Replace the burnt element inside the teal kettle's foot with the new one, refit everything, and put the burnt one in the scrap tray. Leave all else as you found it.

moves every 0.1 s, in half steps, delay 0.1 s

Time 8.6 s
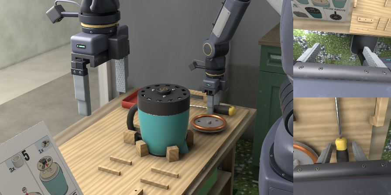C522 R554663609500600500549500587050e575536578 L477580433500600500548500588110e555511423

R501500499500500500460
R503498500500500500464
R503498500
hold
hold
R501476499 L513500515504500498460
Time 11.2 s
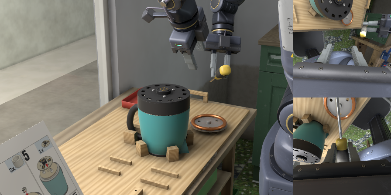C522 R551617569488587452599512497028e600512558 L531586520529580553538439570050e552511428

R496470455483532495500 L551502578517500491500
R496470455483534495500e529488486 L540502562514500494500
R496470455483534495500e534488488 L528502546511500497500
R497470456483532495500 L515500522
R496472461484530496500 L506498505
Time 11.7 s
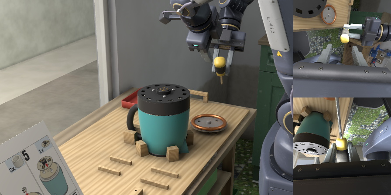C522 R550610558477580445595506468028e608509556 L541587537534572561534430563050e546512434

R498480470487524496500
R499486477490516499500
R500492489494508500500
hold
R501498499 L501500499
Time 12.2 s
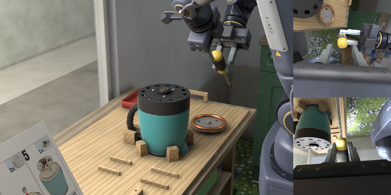C522 R549606551468574442587499450028e616508555 L541586538534571562534429562050e546512434

hold
hold
hold
R503498497 L503498497
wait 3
R499498499 L510514512
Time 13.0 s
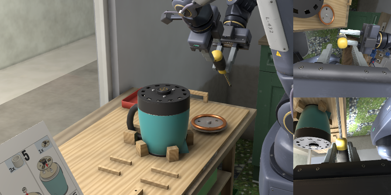C522 R549606551468574441587499451028e616508555 L542587537534571562534429562050e546512434

R499500499501500499500 L518530525
L525546540
L527556547
L525550543
L519538532
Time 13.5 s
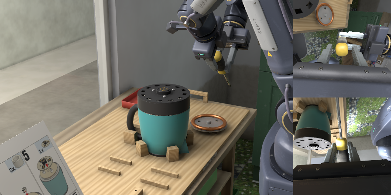C522 R549606551468575442587498450028e616508555 L546596545534571562534430562050e539514443

L513524521
L509514511
L504504504
hold
hold
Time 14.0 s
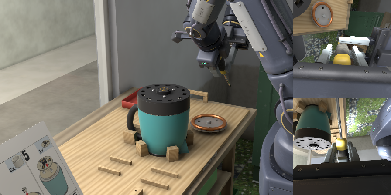C522 R549606551468575442587498451028e616508555 L549602551534571562534430562050e534516450

L501500499500500500460
L501500499500500500460
R501498499 L501498499500500500460
hold
L501498499500500500464
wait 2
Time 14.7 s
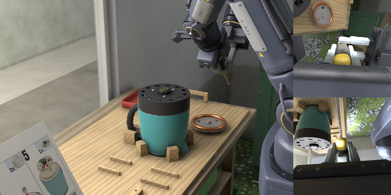C522 R549606551468575442587498450028e616508555 L549602551534571562534430562029e534516451

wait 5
R501498499501500501522
hold
L503500497
hold
hold
hold
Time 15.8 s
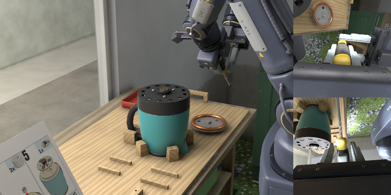C522 R549606551468575442587499450049e616508555 L549603551534571562534430562029e534516451

R504492504
R512478514
R519464532503496500500
R526454552507488501500
R525464567518472501500
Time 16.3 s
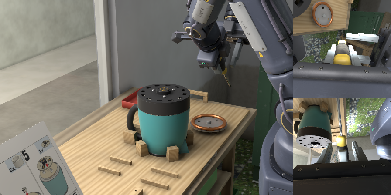C522 R552600556469576443588500453050e623508557 L549603551534571562534430562029e534516451

R518486577533454500500
R511508579541442503500 L497494497500508503500
R507520575544436503500 L491484497496518510500
R507526575545434501500 L484472496494532519500
R504526575545436501500e457506490 L479462494491548527500
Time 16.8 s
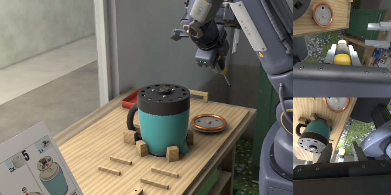C522 R555599575488590458599510493050e615508557 L548601551535573559540431561029e535516451

R502524574544440503500e467504491 L473454491490558534500
R499520568541442503500 L467452491487562537500
R500516558535450503500 L463452493487562537500
R500514547527462503500 L456452494488564539500
R501508528517476502500 L447454495487566540500
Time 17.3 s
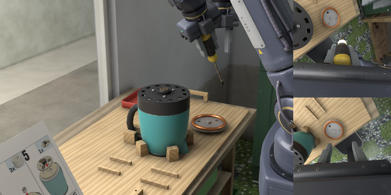C522 R555605594500600492587504550050e608509555 L540590549534589531583456534029e536516458

R500502511508490500500 L439458495486564539500
L432462497487566537500
L429468497488566536500
L439478498493568531500
L460492498496572521500
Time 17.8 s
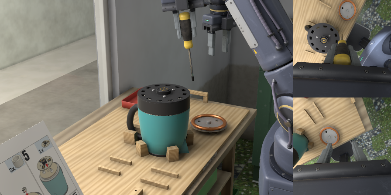C522 R554607598500600500581500559050e607509555 L521578548508600503596493473029e534520471

L480502498499576510500
L489506498500576506500
L493508499502576504500
L497510497500576503500
L500512497501572501500
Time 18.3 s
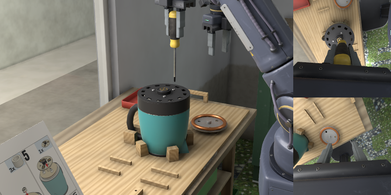C522 R555607598500600500581500559050e607509555 L515580548500600500555500417029e531523472

L500512497500570500500
L501510499500562500500
L501508499500548500500
L501504499500530500500
L501500499500514500500
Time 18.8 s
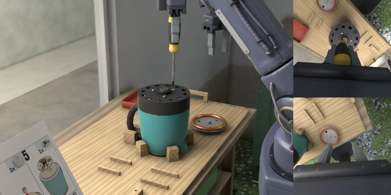C522 R555607598500600500581500559050e607509555 L515583548500600500507500400029e528524471

hold
hold
hold
hold
L500502497501500499500
L500508497503500497500
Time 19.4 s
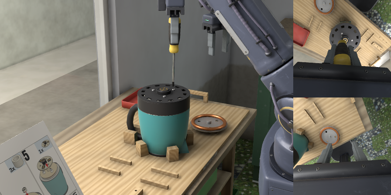C522 R555607598500600500581500559050e607509555 L515583549501600500500500400029e527525471

L500520497
L503526497501492499500
L503518497501452499500
L501516499499408499500
L501516499499388499500e514494505
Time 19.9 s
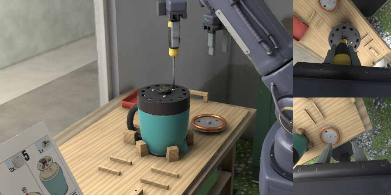C522 R555607598500600500581500559050e607509555 L515585548501600502524502403029e528524470

L501516499499382499500
L501516499499380499500
L501516499499382499500
L501514499500382500500
L503514497500380500500
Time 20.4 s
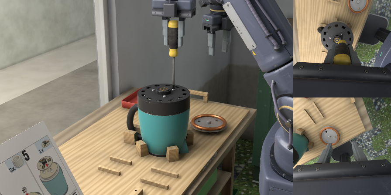C522 R555607598500600500581500559050e607509555 L515586549499600502599501487029e535520472

L501514496500380500500
L500514497500380500500
L501514499500382500500
L501512499500380500500
L503512497500382500500
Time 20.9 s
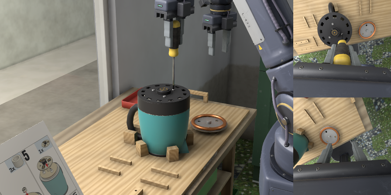C522 R555607598500600500581500559050e607509555 L515586549498600501566501575029e540518474

L501512496500380500500
L501512496500382500500
L501512496499382499500
L501512499499382499500
L503512497497380500500
